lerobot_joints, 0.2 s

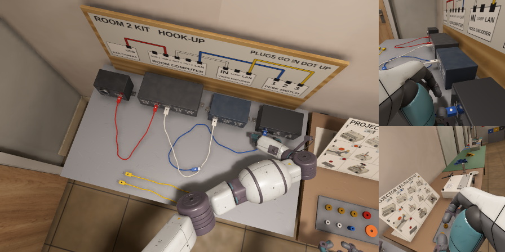R joints 16 15 -9 136 -5 -88 85, 607 -197 275, 58 43 -69, 57 -82 -3, 14, tips 24 34 133, 26 82 135, 9 54 93. L joints 56 3 -41 53 -17 -110 150, 830 177 57, 43 29 -86, 48 -88 -5, 13, tips 24 -35 133, 26 -82 136, 8 -54 92. Torso joints 555. Base. Camera 402 260 1160, 22 18 -96, 65 -76 0
{"right_j1.pos": 16.3, "right_j2.pos": 15.3, "right_j3.pos": -9.0, "right_j4.pos": 136.1, "right_j5.pos": -5.1, "right_j6.pos": -88.1, "right_j7.pos": 85.2, "right_grip.pos": 12, "right_thumb_x.pos": 24.1, "right_thumb_y.pos": 34.0, "right_thumb_z.pos": 133.2, "right_index_x.pos": 25.8, "right_index_y.pos": 82.1, "right_index_z.pos": 135.3, "right_middle_x.pos": 8.9, "right_middle_y.pos": 54.1, "right_middle_z.pos": 92.8, "left_j1.pos": 56.4, "left_j2.pos": 2.6, "left_j3.pos": -40.9, "left_j4.pos": 53.3, "left_j5.pos": -16.6, "left_j6.pos": -109.5, "left_j7.pos": 150.0, "left_grip.pos": 11, "left_thumb_x.pos": 24.3, "left_thumb_y.pos": -35.2, "left_thumb_z.pos": 133.2, "left_index_x.pos": 26.0, "left_index_y.pos": -82.1, "left_index_z.pos": 135.5, "left_middle_x.pos": 8.5, "left_middle_y.pos": -54.5, "left_middle_z.pos": 92.4, "t1.pos": 555.2, "forward.pos": 0.0, "left.pos": 0.0, "turn_left.pos": 0.0}

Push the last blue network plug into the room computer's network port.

{"right_j1.pos": 16.4, "right_j2.pos": 15.3, "right_j3.pos": -9.1, "right_j4.pos": 136.2, "right_j5.pos": -5.2, "right_j6.pos": -88.2, "right_j7.pos": 85.2, "right_grip.pos": 11, "right_thumb_x.pos": 24.2, "right_thumb_y.pos": 33.8, "right_thumb_z.pos": 133.2, "right_index_x.pos": 25.8, "right_index_y.pos": 82.2, "right_index_z.pos": 135.3, "right_middle_x.pos": 8.9, "right_middle_y.pos": 54.6, "right_middle_z.pos": 92.3, "left_j1.pos": 50.5, "left_j2.pos": 9.2, "left_j3.pos": -42.5, "left_j4.pos": 69.9, "left_j5.pos": -16.9, "left_j6.pos": -112.4, "left_j7.pos": 145.4, "left_grip.pos": 11, "left_thumb_x.pos": 24.4, "left_thumb_y.pos": -34.5, "left_thumb_z.pos": 133.2, "left_index_x.pos": 26.1, "left_index_y.pos": -82.7, "left_index_z.pos": 135.5, "left_middle_x.pos": 8.2, "left_middle_y.pos": -54.3, "left_middle_z.pos": 91.7, "t1.pos": 555.0, "forward.pos": 0.2, "left.pos": 0.1, "turn_left.pos": 0.0}
